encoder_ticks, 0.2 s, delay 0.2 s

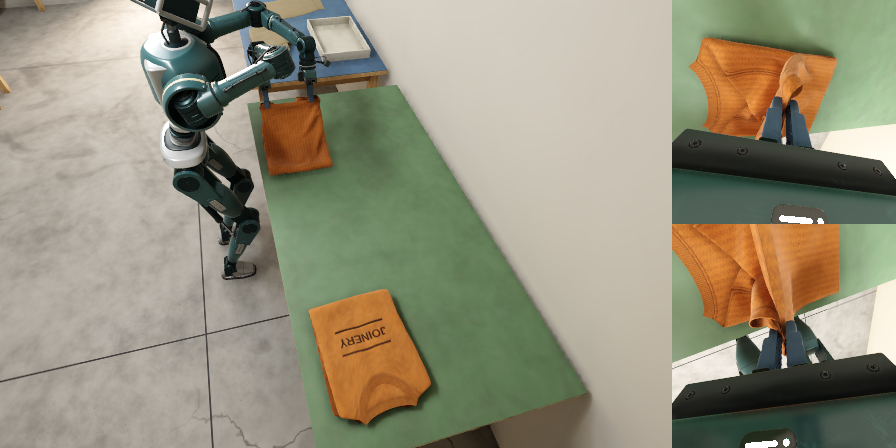R joints 108 -6 -106 102 -71 89 -78, 302 28 993, 0 -35 -94, 0 -94 35, 8. L joints 92 28 -94 91 102 -69 59, 487 26 996, -1 -35 -94, -2 -94 35, 7. Torso joints 424. Base. Camera 199 -1322 1943, 18 57 -80, 96 -26 3
3277,1983,840,3208,1242,3065,1158,8,3094,2364,977,3078,3211,1265,2719,7,424,0,0,2048

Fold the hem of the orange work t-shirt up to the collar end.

3182,1814,753,3011,1225,3102,1134,8,2970,2470,994,3094,3209,1369,2591,7,424,0,0,2048
